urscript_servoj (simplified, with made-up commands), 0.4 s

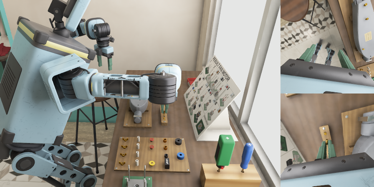R joints 126 54 -110 106 -89 76 -2, 495 -291 46, -2 0 -100, -80 60 1, 8. L joints 124 32 -79 125 -79 98 -72, 371 99 186, 0 0 -100, 24 -97 0, 75. Torso joints 376. Base. Camera -176 -1043 716, 50 71 -49, 82 -57 0
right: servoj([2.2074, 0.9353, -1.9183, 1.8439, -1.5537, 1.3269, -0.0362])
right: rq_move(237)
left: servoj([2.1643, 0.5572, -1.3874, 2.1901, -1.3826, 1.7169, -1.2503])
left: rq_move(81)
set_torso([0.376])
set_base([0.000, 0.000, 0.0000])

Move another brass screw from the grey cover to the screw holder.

right: servoj([2.1736, 0.9271, -1.9220, 1.8314, -1.5773, 1.3014, -0.0339])
right: rq_move(255)
left: servoj([2.1634, 0.5573, -1.3880, 2.1902, -1.3835, 1.7164, -1.2505])
set_base([0.000, 0.000, -0.0002])
